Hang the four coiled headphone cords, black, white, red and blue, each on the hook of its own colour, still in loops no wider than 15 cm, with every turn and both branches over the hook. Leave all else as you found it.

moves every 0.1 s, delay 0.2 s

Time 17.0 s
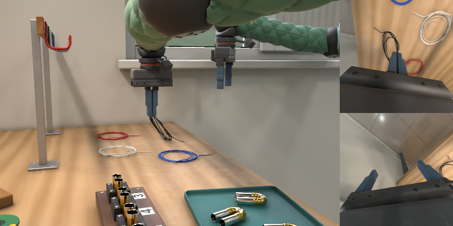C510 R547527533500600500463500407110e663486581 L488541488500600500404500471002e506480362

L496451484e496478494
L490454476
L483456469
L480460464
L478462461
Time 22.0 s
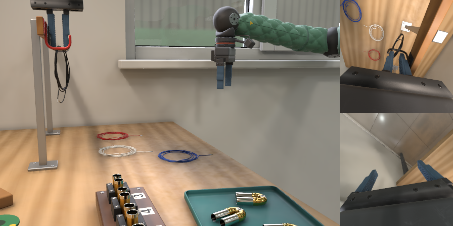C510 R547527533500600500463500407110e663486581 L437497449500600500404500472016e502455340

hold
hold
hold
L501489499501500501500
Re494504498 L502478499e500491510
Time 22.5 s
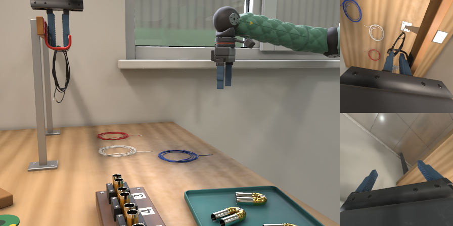C510 R547527533500600500463500407110e663486581 L437497449500600500404500472016e502455340

L508472501e500489511
L516474504500499500500e501491509
L529485508e500497507
L540493511
L549503513
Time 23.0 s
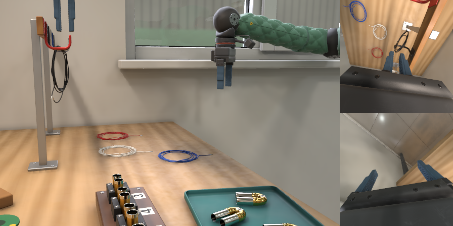C510 R547527533500600500463500407110e663487581 L441487450499600500404500471016e502451339

L550507514500500500528
L545519513
L536531510e500520506
L523544506e501524504
L511550503e501527506
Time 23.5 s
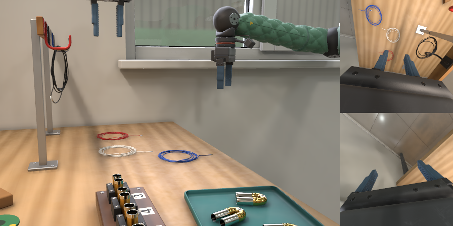C510 R547527533500600500463500407110e663487581 L465493458499600500404499471044e502454337

L504554500e502530505
L501555500e502532508
L499551500e503529507
L498553499e503528509
L495546497
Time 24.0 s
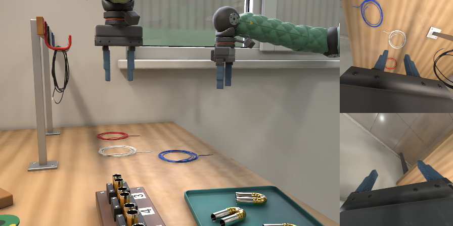C510 R547527533500600500463500407110e663486581 L469520460499600500404499471044e502466336

L491540496
L487538495
L484535494
L483530493
L484525494
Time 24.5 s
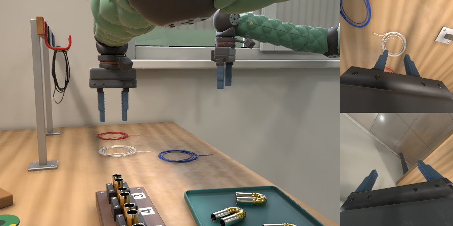C510 R547527533500600500463500407110e663486581 L464544458500600500404500471044e504478337

L488518495e502509511
L492511496
L496504497
hold
hold
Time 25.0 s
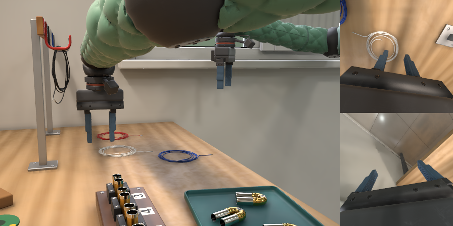C510 R547527533500600500463500407110e663486581 L457555456500600500404500471044e505484339

hold
hold
L500499500
hold
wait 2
L501505499
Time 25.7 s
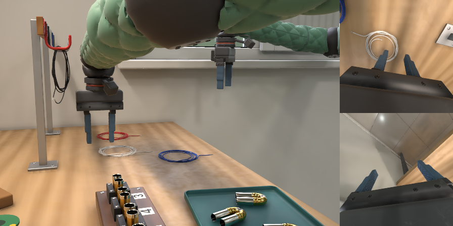C510 R547527533500600500463500407110e663486581 L457556456499600500404499471044e505484339

L501511499
L501513498
L501510498
L501507499
L500505499
L500503499
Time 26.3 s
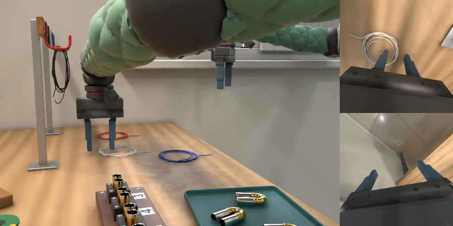C510 R547528533500600500463500407110e663486581 L457561456500600500404500471044e506487340

hold
L501499499500500499460
L501499499500500499460
L501499499501500500460
L501499499501500500477
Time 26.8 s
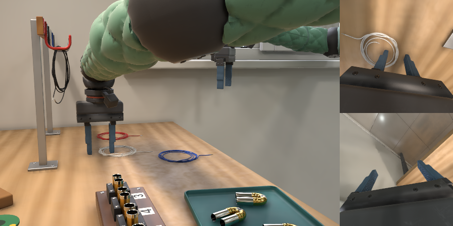C510 R547527533500600500463500407110e663486581 L457563456500600500404500471044e506488340

L501499498500500500500
hold
L501499499
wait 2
L504489500
L508478501e498492505
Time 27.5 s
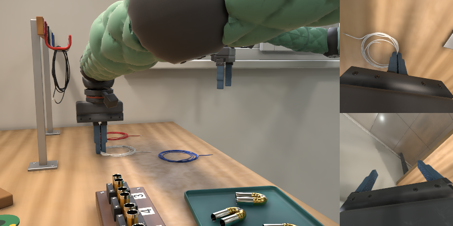C510 R547527533500600500463500407110e663486581 L457563456500600500404500471001e506488340

L511464502e497486503
L513455503e497483502
L515450503e496481505
L515451504e497481504
L513451505
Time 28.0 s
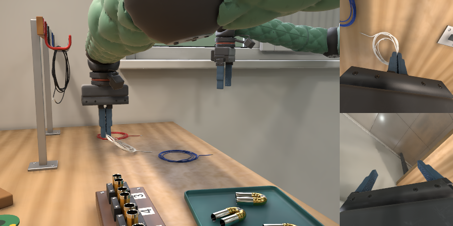C510 R547527533500600500463500407110e663486581 L461550457500600500404500471001e505481338

L510450507
L506449512
L502449518e498477526
L497449524
L492451526
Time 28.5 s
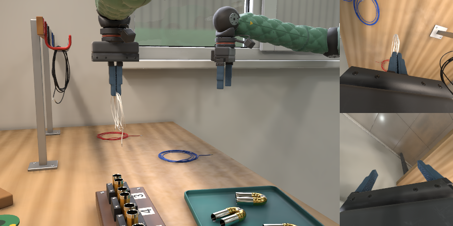C510 R547527533500600500463500407110e663486581 L467524462500600500404500471001e503470339

L487453527
L482454525
L475461517e504479540
L469468508e505480535
L467478499
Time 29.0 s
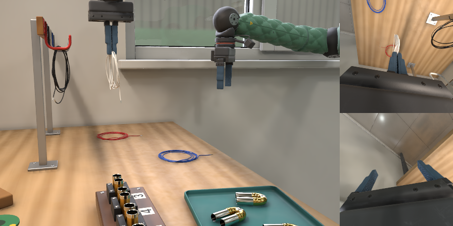C510 R547528533500600500463500407110e663486581 L461499476501600500404501471001e503457356

L470486494
L476493492
L484494494
L493497496
hold
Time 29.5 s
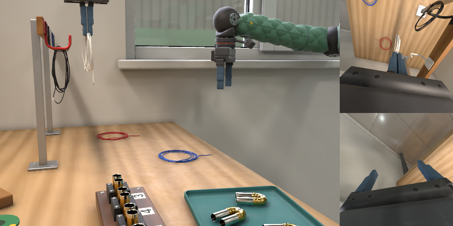C510 R547528533500600500463500407110e663485581 L446489477501600500404501471001e504450364

hold
hold
hold
hold
hold
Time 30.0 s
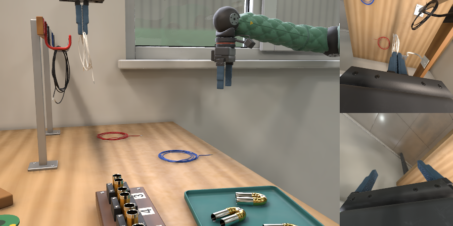C510 R547527533500600500463500407110e663485581 L444488476500600500404500471001e504449365

hold
hold
hold
hold
hold
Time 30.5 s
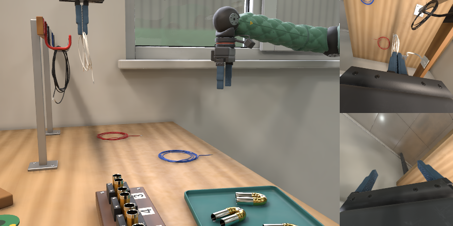C510 R547527533500600500463500407110e663485581 L444488476500600500404500471001e504449365

Re494508499 L493499495
L484499493
L478498492
L476497492500501501500
L478503493
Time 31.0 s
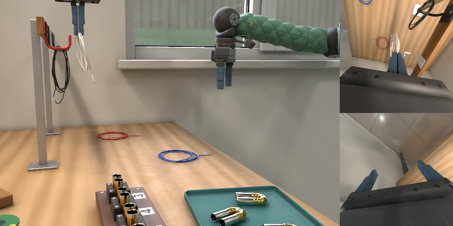C510 R547528533500600500463500407110e663487581 L440489475500600500404500471001e505450366

L482508496
L489513501
L495516504
L499515505
L500510503501500500515
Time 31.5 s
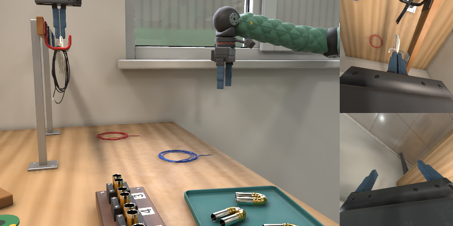C510 R547527533500600500463500407110e663486581 L429492474500600500404500472001e506451372

L501505501
hold
hold
hold
hold
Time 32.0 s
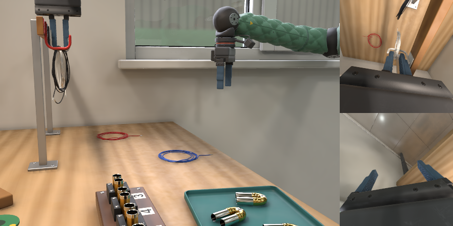C510 R547527533500600500463500407110e663486581 L429497476500600501404500472016e507453374

hold
hold
hold
hold
hold
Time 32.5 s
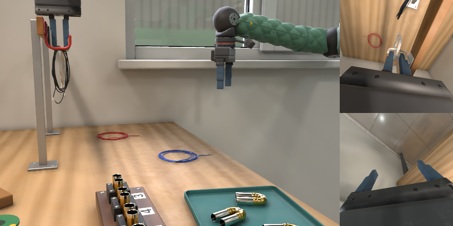C510 R547527533500600500463500407110e663486581 L429497476500600500404500472016e507453374

hold
hold
L502488499
L504478499499499500500e507488518
L509472501
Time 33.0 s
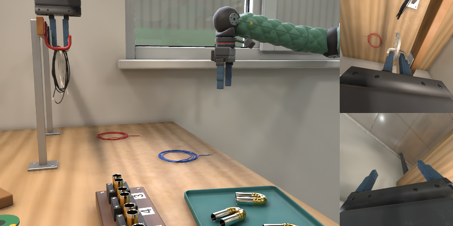C510 R547527533500600500463500407110e663486581 L429497476500600501404500472016e507453374

L516474503
L529484507
L542494511
L549503514
L549508516500500500528e501511502
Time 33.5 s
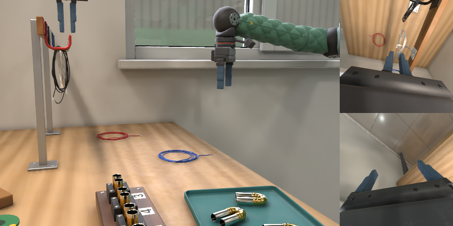C510 R547527533500600500463500407110e663486581 L435486478500600500404499471016e506448372

L544519518e502514509
L535530519e504520514
L519542518e506526520
L507549517e508529524
L500552515e509529526
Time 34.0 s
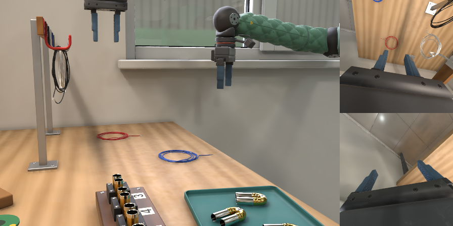C510 R547527533500600500463500407110e663486581 L458494487499600499404499471044e505454369

L497552513501500500500e509528527
L496552513
L495549512
L494546509
L491542505
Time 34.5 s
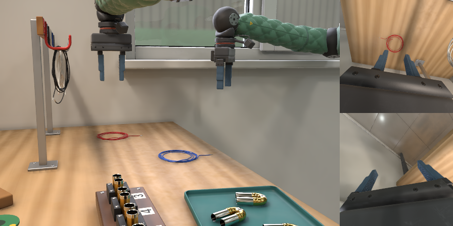C510 R547528533500600500463500407110e663486581 L458522496500600500404500471044e508467378

L488537501
L486536498e513517527
L485531496e513514527
L486527495e514514525
L490520495e513513523
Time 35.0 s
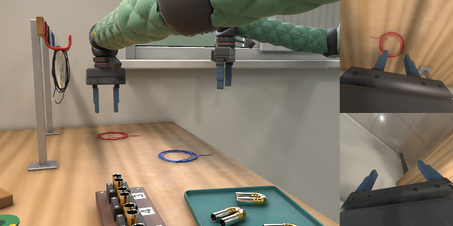C510 R547528533500600500463500407110e663486581 L453545499500600500404500471044e513478386

L494511497e511507523
L498504497e509505520
hold
hold
hold
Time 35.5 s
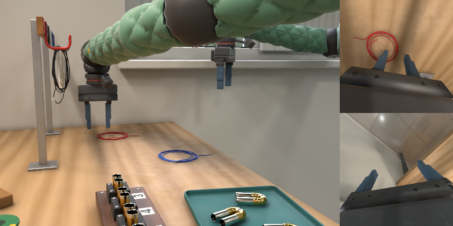C510 R547527533500600500463500407110e663486581 L447555498500600500404500471044e515482390

L500505499
L500512500501500500500
L501513499
L501509498
L501506498
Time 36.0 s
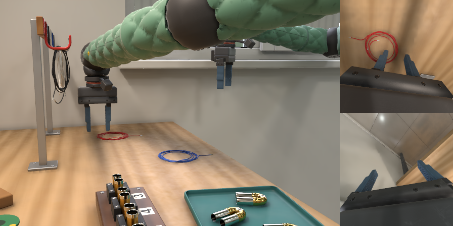C510 R547527533500600500463500407110e663486581 L447558498500600500404500471044e516484391

L501505499
L502503499
hold
L501499498500500500460
L501500498500500500460
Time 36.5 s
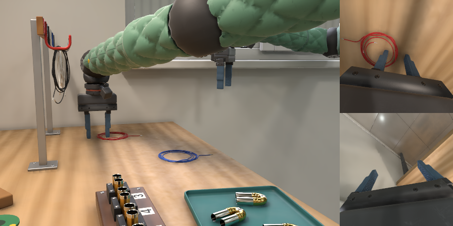C510 R547527533500600500463500407110e663486581 L447563498500600501404500471044e517486392

L501499498500500500460
L502500498500500500479
hold
hold
hold
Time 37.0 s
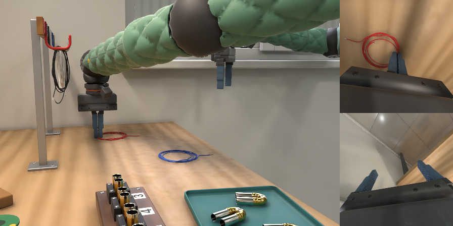C510 R547527533500600500463500407110e662486581 L447563498500600500404500471002e517486392

hold
L503490499
L506480500
L509466501
L511457502e498482505
L512451502e498478504
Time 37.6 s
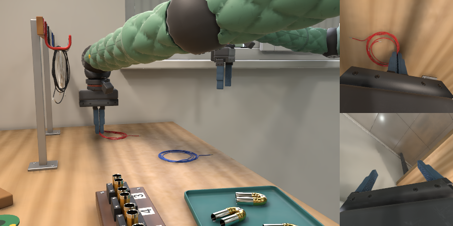C510 R547528533500600500463500407110e662486581 L449558498500600500404500471002e516485390

L513451502e499480506
L513452499e499482503
L513454495500500500500e497483499
L514456486e494484490
L514459476
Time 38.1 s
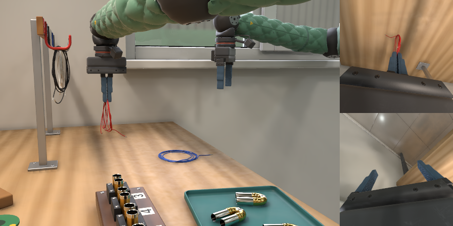C510 R547527533500600500463500407110e663486581 L455533499500600501404500471002e511473384

L514465464
L514472456
L514475451
L514478452e494496458
L513478451e495494459
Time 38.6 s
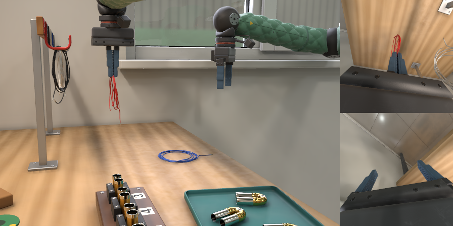C510 R547527533500600500463500407110e662486581 L462515483499600501404499471002e505466364

L513479451e497495459
L514479450e499497458
L514478450e500495460
L513478450
L513478450
